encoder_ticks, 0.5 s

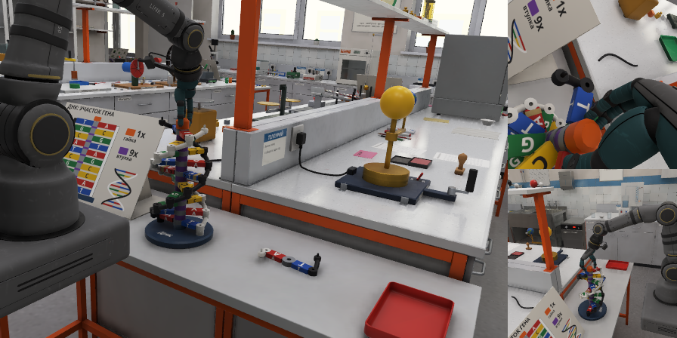R joints 1 5 0 108 18 46 -42, 468 36 298, -17 -10 -98, 85 49 -19, 40, tips 13 13 105, 17 66 106, 3 66 105. Torso joints 574. Base. Camera -341 -646 487, 83 49 -27, 52 -85 7
2064,2106,2047,3276,2258,2571,1571,40,13,13,105,17,66,106,3,66,105,574,0,0,2048

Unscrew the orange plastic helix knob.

1928,2108,2061,3273,1746,2653,2793,40,13,14,105,17,65,106,3,66,105,574,0,0,2048
